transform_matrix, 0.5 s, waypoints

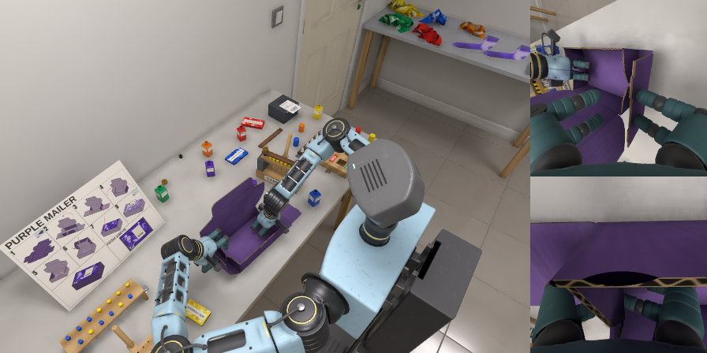R 436 -95 -2, 23 -2 -97, 10 100 0, 0, tips 18 -6 106, 19 7 106, -19 7 107, -19 -7 107. L 447 131 114, -6 -60 -80, 7 80 -60, 39, tips 19 27 112, 19 -27 112, -19 -27 112, -19 28 112. Base. Camera 2 480 1117, 40 -53 -75, -78 -63 2
right matrix: -0.969 0.096 0.227 0.436 0.093 0.995 -0.022 -0.095 -0.228 -0.001 -0.974 -0.002; gripper: 0.000; thumb: 0.018 -0.006 0.106; index: 0.019 0.007 0.106; middle: -0.019 0.007 0.107; ring: -0.019 -0.007 0.107
left matrix: -0.996 0.071 -0.055 0.447 0.090 0.796 -0.599 0.131 0.002 -0.602 -0.799 0.114; gripper: 0.039; thumb: 0.019 0.027 0.112; index: 0.019 -0.027 0.112; middle: -0.019 -0.027 0.112; ring: -0.019 0.028 0.112
base: 0.000 0.000 0.000

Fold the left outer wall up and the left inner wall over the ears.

right matrix: -0.967 0.096 0.238 0.437 0.092 0.995 -0.025 -0.096 -0.239 -0.002 -0.971 -0.008; thumb: 0.019 0.000 0.103; index: 0.019 -0.002 0.100; middle: -0.019 -0.003 0.100; ring: -0.019 0.003 0.100
left matrix: -0.996 0.073 -0.054 0.431 0.091 0.785 -0.613 0.034 -0.002 -0.616 -0.788 0.104; thumb: 0.019 0.028 0.112; index: 0.019 -0.028 0.112; middle: -0.019 -0.028 0.112
